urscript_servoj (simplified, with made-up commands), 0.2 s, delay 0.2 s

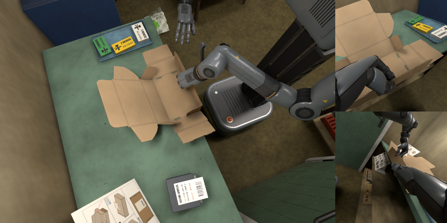R joints -24 44 2 108 94 -59 -76, 374 -314 814, 14 24 -96, 46 85 28, 27, tips 58 103 74, 33 143 97, 6 150 105, -22 144 97. L joints 17 13 -47 101 14 -76 60, 479 -53 866, -28 -31 -91, -96 5 28, 0, tips 15 -38 122, 24 -52 125, 6 -53 122, -13 -57 119. Torso joints 743. Base. Camera 698 296 1657, -10 -28 -96, -93 36 -1
right: servoj([-0.4154, 0.7724, 0.0335, 1.8874, 1.6476, -1.0291, -1.3310])
right: rq_move(184)
right: set_thumb([0.058, 0.103, 0.074])
right: set_index([0.033, 0.143, 0.097])
right: set_middle([0.006, 0.150, 0.105])
right: set_ring([-0.022, 0.144, 0.097])
left: servoj([0.2938, 0.2273, -0.8188, 1.7638, 0.2486, -1.3270, 1.0518])
left: rq_move(255)
left: set_thumb([0.015, -0.038, 0.122])
left: set_index([0.024, -0.052, 0.125])
left: set_middle([0.006, -0.053, 0.122])
left: set_ring([-0.013, -0.057, 0.119])
set_torso([0.743])
set_base([0.000, 0.000, 0.0000])

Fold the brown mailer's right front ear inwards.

right: servoj([-0.5456, 0.7430, -0.0184, 2.0082, 1.5294, -0.9237, -1.2818])
right: set_middle([0.006, 0.153, 0.101])
right: set_ring([-0.022, 0.145, 0.097])
left: servoj([0.3198, 0.2147, -0.8231, 1.7326, 0.2675, -1.3192, 1.0303])
left: set_thumb([0.020, -0.063, 0.110])
left: set_index([0.022, -0.034, 0.117])
left: set_middle([0.006, -0.047, 0.119])
left: set_ring([-0.014, -0.058, 0.119])
set_base([0.000, 0.000, 0.0003])
